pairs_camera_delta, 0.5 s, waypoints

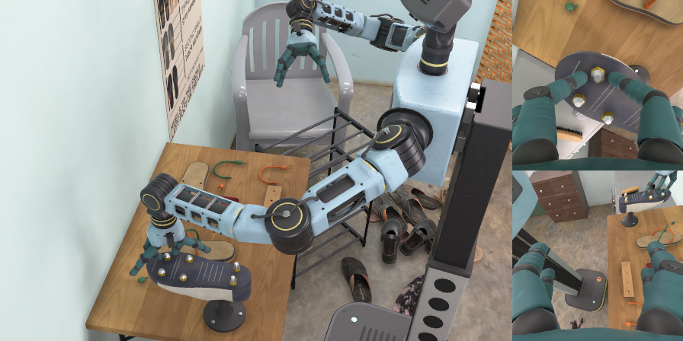R 124 -252 1674, -1 95 -30, -97 6 22, 112, tips 19 -66 131, 19 66 131, -19 66 131, -19 -66 131. L -211 214 1500, -1 75 66, 92 -25 29, 23, tips 18 20 131, 19 -20 131, -19 -92 115, -19 92 115. Base. Camera 1341, 0 -75 -66

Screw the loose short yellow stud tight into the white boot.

R: position x=+0 y=+0 z=+0 | L: position x=+12 y=-13 z=+15 rotation rx=+0.3 ry=-54.9 rz=-48.8 index index_x=+0 index_y=+0 index_z=+0 middle middle_x=+0 middle_y=+0 middle_z=+0 ring ring_x=+0 ring_y=+0 ring_z=+0 | base forward=+0 left=+0 turn_left=+0.0
